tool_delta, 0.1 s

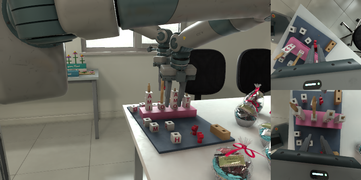R 157 264 775, -4 97 24, 99 1 13, 41. L 138 249 976, 0 100 1, 54 0 84, 13. Base. Camera 1151, 0 26 97, 100 0 0

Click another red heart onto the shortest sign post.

R429518487500486505490 L477486482500500477487
